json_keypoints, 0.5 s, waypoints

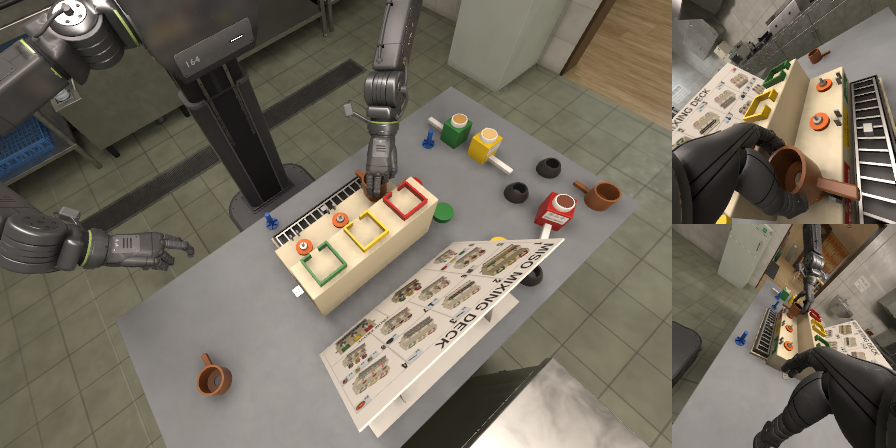R 449 -348 202, 0 0 -100, 34 94 0, 77, tips 12 -5 105, 20 84 105, 5 84 105, -8 34 56, -17 33 50. L 553 105 137, 1 -1 -100, -69 72 -1, 51, tips 12 -7 105, 20 -70 105, 5 -70 105, -8 -36 47, -18 -35 43. Base. Camera 878 -190 750, -43 23 -88, 62 78 -10
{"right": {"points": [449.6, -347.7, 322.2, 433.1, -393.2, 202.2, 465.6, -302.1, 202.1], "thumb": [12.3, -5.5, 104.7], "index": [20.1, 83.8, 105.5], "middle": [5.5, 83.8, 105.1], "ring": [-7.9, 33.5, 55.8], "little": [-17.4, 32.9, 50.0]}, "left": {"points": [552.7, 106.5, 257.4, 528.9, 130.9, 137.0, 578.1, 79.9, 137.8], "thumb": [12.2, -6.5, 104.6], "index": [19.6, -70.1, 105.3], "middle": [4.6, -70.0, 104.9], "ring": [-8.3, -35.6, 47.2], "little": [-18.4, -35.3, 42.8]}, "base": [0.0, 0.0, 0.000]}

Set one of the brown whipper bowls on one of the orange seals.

{"right": {"points": [449.9, -348.9, 322.1, 433.3, -394.3, 202.1, 465.8, -303.2, 202.2], "thumb": [12.4, -4.6, 104.5], "index": [20.1, 83.0, 105.4], "middle": [5.4, 83.5, 105.1], "ring": [-8.0, 33.5, 55.7], "little": [-17.3, 32.9, 50.1]}, "left": {"points": [552.1, 106.0, 252.9, 534.3, 125.6, 132.5, 573.2, 85.3, 133.3], "thumb": [12.8, -25.5, 102.6], "index": [19.1, -60.3, 104.5], "middle": [5.5, -60.6, 103.3], "ring": [-8.4, -35.3, 47.4], "little": [-18.1, -35.3, 42.8]}}
